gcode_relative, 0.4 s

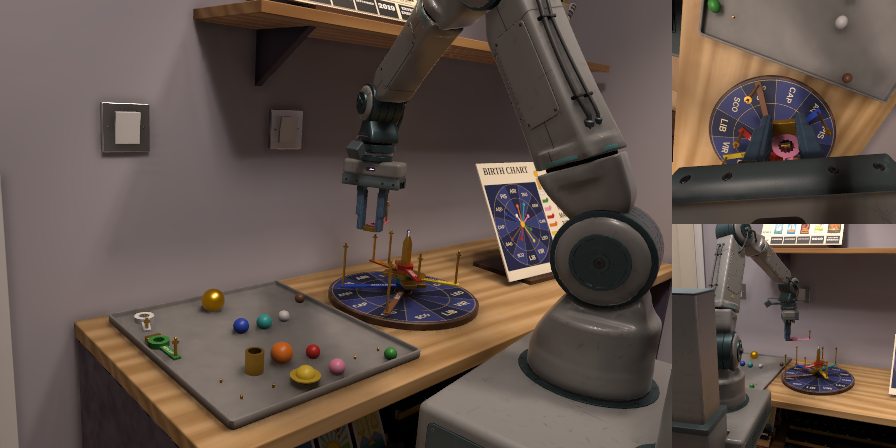R 512 -117 188, 0 1 -100, 95 31 0, 25. Base. Camera -127 722 423, 64 -74 -22, -75 -66 6

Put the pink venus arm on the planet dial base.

G91 G1 X-7.9 Y-91.9 Z-6.1 A0.0 B-0.5 C3.7 S1.1
